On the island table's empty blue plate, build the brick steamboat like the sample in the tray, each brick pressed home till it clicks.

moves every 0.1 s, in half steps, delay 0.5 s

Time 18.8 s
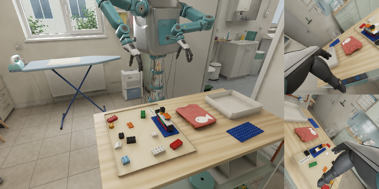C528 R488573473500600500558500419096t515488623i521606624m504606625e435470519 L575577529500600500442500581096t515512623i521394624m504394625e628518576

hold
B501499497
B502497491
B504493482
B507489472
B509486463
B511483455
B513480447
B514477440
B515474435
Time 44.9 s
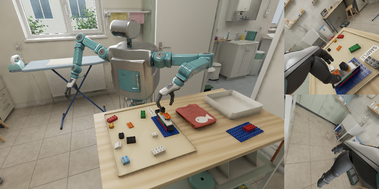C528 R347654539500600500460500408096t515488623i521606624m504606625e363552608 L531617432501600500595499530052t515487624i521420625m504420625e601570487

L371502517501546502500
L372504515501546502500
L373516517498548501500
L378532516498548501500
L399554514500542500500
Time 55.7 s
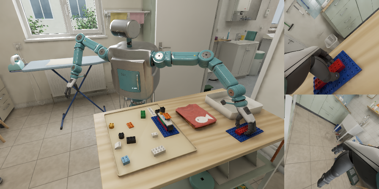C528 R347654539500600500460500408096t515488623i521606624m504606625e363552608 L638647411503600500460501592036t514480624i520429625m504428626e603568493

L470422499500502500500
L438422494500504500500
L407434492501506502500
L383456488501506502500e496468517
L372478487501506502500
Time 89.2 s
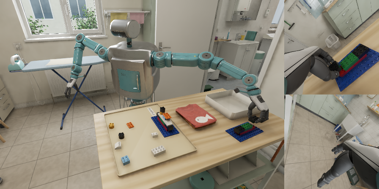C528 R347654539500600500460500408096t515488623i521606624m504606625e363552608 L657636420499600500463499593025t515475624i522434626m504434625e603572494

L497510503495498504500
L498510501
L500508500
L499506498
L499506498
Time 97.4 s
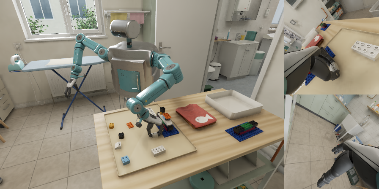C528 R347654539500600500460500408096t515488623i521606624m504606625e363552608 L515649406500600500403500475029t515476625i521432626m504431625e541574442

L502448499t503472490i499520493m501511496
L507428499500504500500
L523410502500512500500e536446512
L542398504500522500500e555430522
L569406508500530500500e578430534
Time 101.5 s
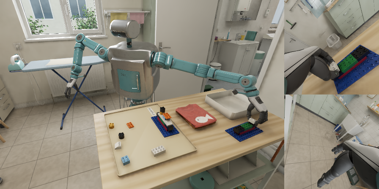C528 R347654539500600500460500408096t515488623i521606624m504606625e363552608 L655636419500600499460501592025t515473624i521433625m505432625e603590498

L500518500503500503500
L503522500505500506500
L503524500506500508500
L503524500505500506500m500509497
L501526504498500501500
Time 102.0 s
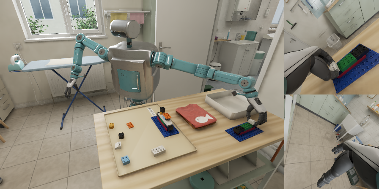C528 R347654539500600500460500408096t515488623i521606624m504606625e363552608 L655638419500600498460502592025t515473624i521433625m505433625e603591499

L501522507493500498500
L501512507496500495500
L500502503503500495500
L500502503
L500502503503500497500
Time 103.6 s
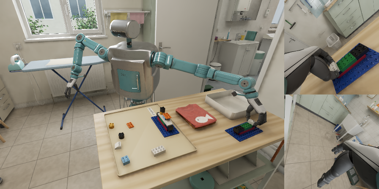C528 R347654539500600500460500408096t515488623i521606624m504606625e363552608 L655639419500600499460501592027t515476625i521434625m504433625e603591499

Lm500492500
Lt500504500
Lt500501500
L497486500m500499500
L494468502
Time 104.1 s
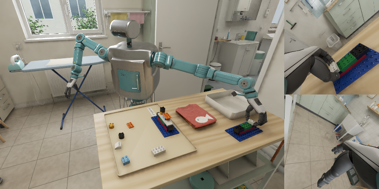C528 R347654539500600500460500408096t515488623i521606624m504606625e363552608 L655639419500600498460502592040t515482624i521427625m504426625e603591499

L477452498
L455444490
L427450478
L399462470501498502500
L381478464
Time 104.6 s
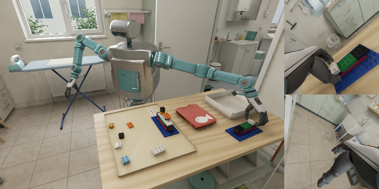C528 R347654539500600500460500408096t515488623i521606624m504606625e363552608 L654637419500600498461502592052t515487624i521420625m504420625e603591499

L376492463
L374498462
L374500462501498502500e497488474
L374500462e495486465
L374500462e493478457
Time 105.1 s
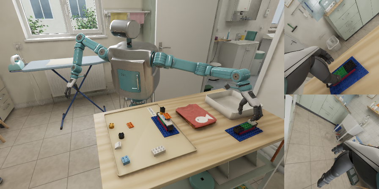C528 R347654539500600500460500408096t515488623i521606624m504606625e363552608 L637625414500600498460502591052t515487624i521420625m504420625e604590504

L374500462e488470445
L374500462501498502500
L376500463
L374500464
L373500463
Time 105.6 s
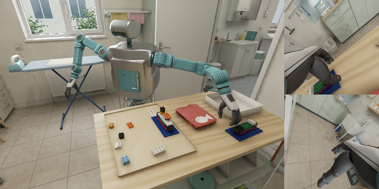C528 R347655539500600500460500408096t515488623i521606624m504606625e363552608 L604624404500600499459501591052t515487624i521420625m504420625e604587500

L374500462500498500500
L377500462e435450413
L376500463
L374502462
L376510463501498502500
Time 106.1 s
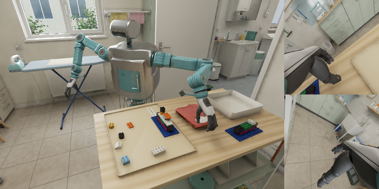C528 R347654539500600500460500408096t515488623i521606624m504606625e363552608 L570624394500600500458501591052t515487624i521420625m504420625e599577483

L385522465
L400536471e414496450
L428550479498500501500e430506462
L457556486
L479554494
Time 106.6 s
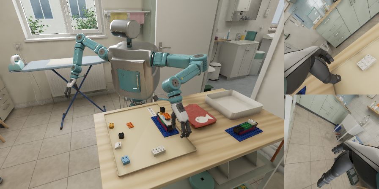C528 R347654539500600500460500408096t515488623i521606624m504606625e363552608 L537625384501600500457500590052t515487624i521420625m504420625e580565460

L492542496
L499524498
L500510500
hold
hold
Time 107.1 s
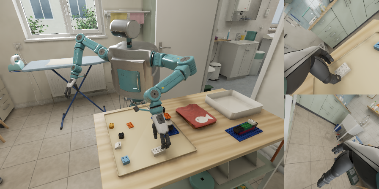C528 R347654539500600500460500408096t515488623i521606624m504606625e363552608 L518636379500600500456500590052t515487624i521420625m504420625e560565448

L504516499t500499500i500501500m500501500
L507530496t500495500i500505500m500505500
L505536496
L499528498t500495500i500505500m500505500
L500516500t500496500i500505500m500505500
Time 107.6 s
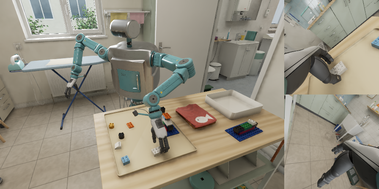C528 R347654539500600500460500408096t515488623i521606624m504606625e363552608 L517641378500600500456500590052t515487624i521420625m504420625e558568447

Lt500496500i500505500m500505500
Lt500496500i500505500m500505500
Lt500496500i500505500m500505500
Lt500495500i500505500m500505500
Lt500495500i500505500m500505500
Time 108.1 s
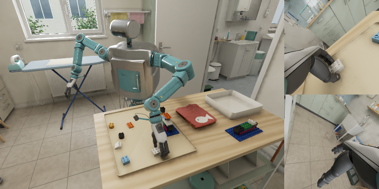C528 R347654539500600500460500408096t515488623i521606624m504606625e363552608 L518648378500600500456500590041t515482625i521426625m504425625e557571446

Lt500500499i501500500m500505500
Lt501489497i500507498m500503499
Lt502477494i500513496m500505498
L500490500t503468489i499519493m500508496
L500470500t503470490m500509496
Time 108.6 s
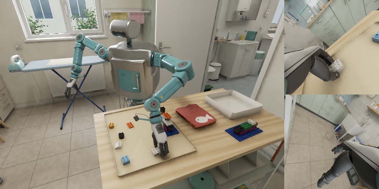C528 R347654539500600500460500408096t515488623i521606624m504606625e363552608 L518648378500600500456500590029t515477625i521433626m504433625e557572446

L507446502i499520493m500511496e514472507
L517424504e528464515
L541418512m501510496e551466527
L575422521e573472541
L604440531500502500500
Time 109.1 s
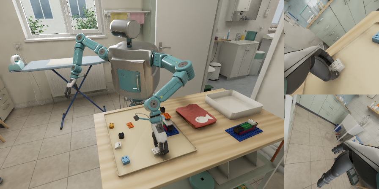C528 R347654539500600500460500408096t515488623i521606624m504606625e363552608 L518646378500600500456500590025t515475624i521434625m504434625e557571446

L620464535
L626486536
L628496534502502499500
L629498536
L630500537500502500500
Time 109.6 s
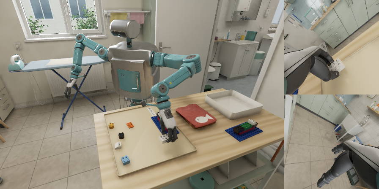C528 R347654539500600500460500408096t515488623i521606624m504606625e363552608 L529627381500600500456500590025t515475624i521434625m505434625e568564452

L630500537500502500500
L630502537
L629500536502502499500e530546574
L629500536e522548567
L627502537500502500500
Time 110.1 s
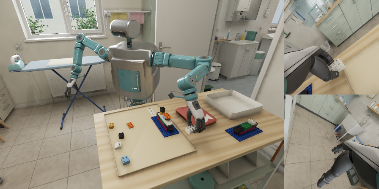C528 R347654539500600500460500408096t515488623i521606624m504606625e363552609 L563624391500600500458500591025t515475624i521434625m505434625e592571472

L629500539
L630500537
L629502536500502497500e503518526
L623506535
L613512533500502500500
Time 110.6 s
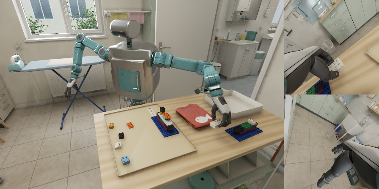C528 R347654539500600500460500408096t515488623i521606624m504606625e363552609 L597624400499600500459500591025t515475624i521434625m505434625e602583493

L596520527
L575532521
L549538512
L525538505
L508528501
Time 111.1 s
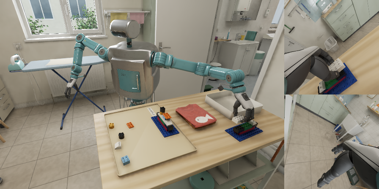C528 R347654539500600500460500408096t515488623i521606624m504606625e363552608 L630625410500600500461500592025t515475624i521434625m505434625e604589502

hold
hold
hold
L500502503499500498500
L501506504
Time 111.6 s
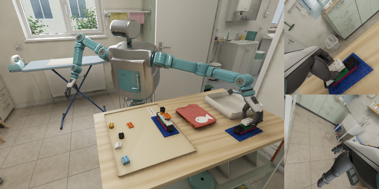C528 R347654539500600500460500408096t515488623i521606624m504606625e363552608 L645634414499600500461500592025t515475624i521434625m505434625e604588500

L502506506
L501506504497502500500e499512506
L501506502e498512504
L500506500500500500500
L500506500
L500506500
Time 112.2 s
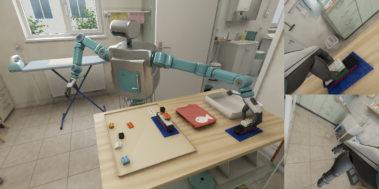C528 R347654539500600500460500408096t515488623i521606624m504606625e363552608 L645635415500600499461501592025t515475624i521434625m505434625e604589501

L500512500
L500516500501500502500
L500524500504500502500
L502532499507500502500
L502538499510500502500
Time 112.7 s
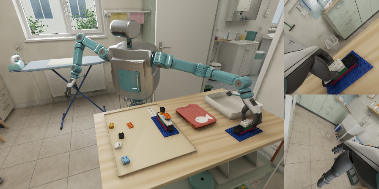C528 R347654539500600500460500408096t515488623i521606624m504606625e363552608 L645637415500600499462501592025t515475624i521434625m505434625e604591502

L502538499
L501534502503500500500
L501526504496500498500
L501520507492500496500
L501516507492500496500
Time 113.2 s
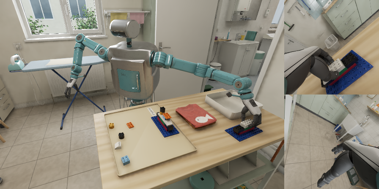C528 R347655539500600500460500408096t515488623i521606624m504606625e363552608 L645638415500600500462500592025t515475624i521435625m505435624e604590500

L501500504500500500500
L503486503505500503500
L503484500505500503500
L500488500501500502500
hold
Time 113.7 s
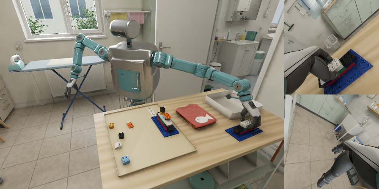C528 R347655539500600500460500408096t515488623i521606624m504606625e363552608 L645641414501600498462502592025t515476624i521436624m505436624e604591501

hold
hold
Lt503471491i499517494
L500498500t501485497i500508498m500504499
L500496500497500500500t500501500i501500500m500500501
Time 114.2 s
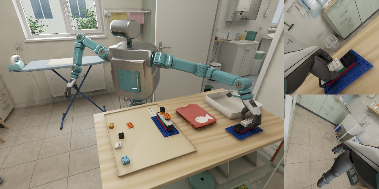C528 R347654539500600500460500408096t515488623i521606624m504606625e363552608 L645638415500600500462500592025t515476624i521436625m505435624e604590501

Li500499500m500499500
Lt500501500i500498500m500498500
Lt500501500i499498500m500498499
Lt500503500i500497500m500497500
Lt500507500i500491500m500491500
Lt501508500i500488500m500488501
hold
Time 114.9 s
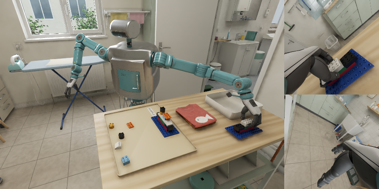C528 R347654539500600500460500408096t515488623i521606624m504606625e363552608 L645638415500600498462501592029t515478625i522434625m505434625e604590502

hold
L497482500t500501500i500498500
L492464499
L472450497e502500509
L447448492
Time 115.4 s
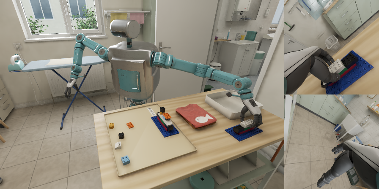C528 R347654539500600500460500408096t515488623i521606624m504606625e363552608 L645638415500600498462502592044t515484625i521425625m505425625e604590502

L416456487500502500500
L392470483502504499500
L378484482500506500500e501502507
L373494478501506502500e499500496
L373500478501506502500e498494486
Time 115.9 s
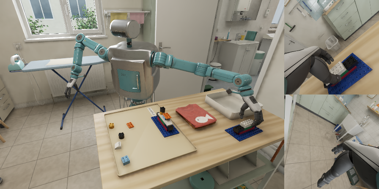C528 R347654539500600500460500408096t515488623i521606624m504606625e363552608 L642631415500600498462502592052t515487625i521420625m505420626e604590503

L371500480e498486476
L372500481501504502500e496484467
L374500480501506502500e494478458
L374500480500506503500e489472446
L372500481501506502500
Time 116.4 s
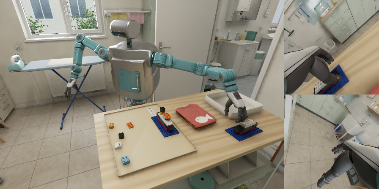C528 R347654539500600500460500408096t515488623i521606624m504606625e363552608 L615624410501600498465502594052t515487625i521420625m505420626e605590505

L372502481501506502500
L374500480
L374500480500504500500
L373500478500506500500
L373500478501506502500e440450415
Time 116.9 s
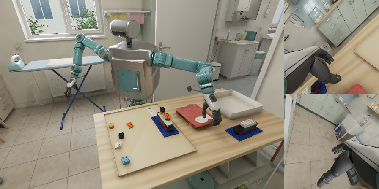C528 R347654539500600500460500408096t515488623i521606624m504606625e363552608 L581624405500600499469501595052t515487625i521420625m505420626e603585496

L374500480500506503500e429448418
L374498480
L374498480500504500500
L374500480500506500500
L374500480500506500500e396474441
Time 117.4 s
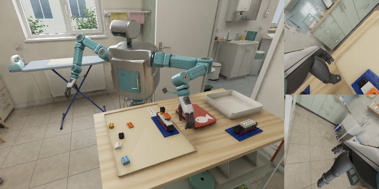C528 R347654539500600500460500408096t515488623i521606624m504606625e363552608 L548624400501600499473501596052t515487625i521420625m505420626e594573475

L372500481500506500500
L372500481500506500500
L375506482
L378514482500504503500e387506474
L389528483498506501500
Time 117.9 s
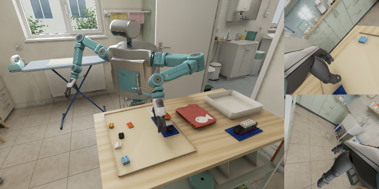C528 R347655539500600500460500408096t515488623i521606624m504606625e363552608 L514624394500600500478500597052t515487625i521420625m505420626e572562455

L409542485
L440552490
L466556494
L485548497
L494538499
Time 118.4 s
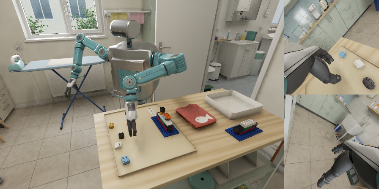C528 R347654539500600500460500408096t515488623i521606624m504606625e363552608 L481626390500600501482499598052t515487625i521420625m505420626e542560444

L500520500
hold
hold
L502516499t500496500i500503500m499503500e498502501
L502534499t500494500i500505500m499505500e493512501
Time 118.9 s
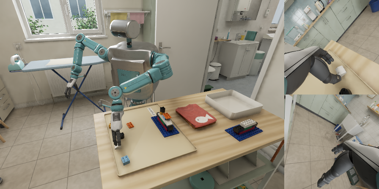C528 R347654539500600500460500408096t515488623i521606624m504606625e363552608 L466638387500600500483500599052t515487625i521420625m505420626e526569442

L502538499i500505500m500505500
L500530500t500495500i500505500m500506500
L500518500t500496500i500505500m500506500
Lt500496500i500505500m500506500
Lt500496500i500505500m500506500
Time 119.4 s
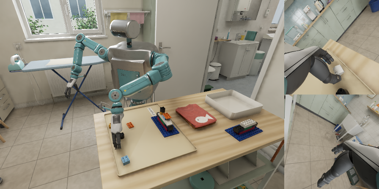C528 R347654539500600500460500408096t515488623i521606624m504606625e363552608 L466642387500600500483500599051t515487625i521420625m504421626e525570442

Lt500495500i500505500m500506500
Lt500495500i500505500m500506500
Lt499500500i500505500m500501500
Lt500494498i500503499m500503498
Lt501482495i499509497m500506497
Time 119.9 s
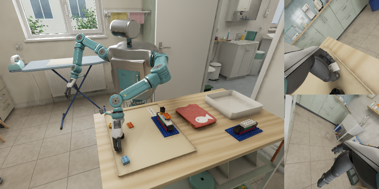C528 R347654539500600500460500408096t515488623i521606624m504606625e363552608 L466649387500600500483500599035t515479625i521429625m504430626e524574442

Lt503471491i499514495m500509496
L500490500t503470490i499517494m501510496
L500470500m501511496
L506444501
L511422501e525454502
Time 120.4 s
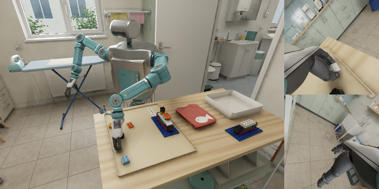C528 R347654539500600500460500408096t515488623i521606624m504606625e363552608 L466648387500600500483500599028t515478625i521434626m504434626e524574442

L532410504e542444504
L562406508501496502500e569442508
L591422513
L615448516502494499500
L628472516502494499500
